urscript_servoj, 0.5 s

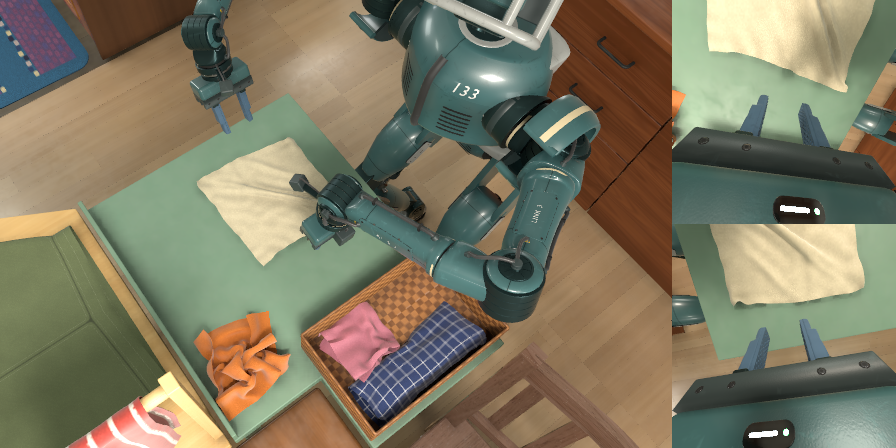R joints 97 73 -98 113 -71 73 -53, 400 -263 68, 0 39 -92, 100 -1 0, 44. L joints 107 29 -108 110 104 -69 -14, 405 56 69, -1 -13 -99, -100 0 1, 44. Torso joints 248. Base. Camera 734 437 1212, -28 -31 -91, -79 61 4
servoj([1.6892, 1.2795, -1.7156, 1.9781, -1.2375, 1.2824, -0.9203]) # right
rq_move(154) # right
servoj([1.8758, 0.5109, -1.8829, 1.9117, 1.8125, -1.2072, -0.2442]) # left
rq_move(154) # left
set_torso([0.248])
set_base([0.000, 0.000, 0.0000])

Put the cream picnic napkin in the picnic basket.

servoj([1.7479, 1.0471, -1.8046, 1.9938, -1.4241, 1.3352, -0.6376]) # right
servoj([1.8433, 0.3404, -1.8961, 1.8086, 1.7939, -1.2367, -0.1851]) # left
set_torso([0.245])
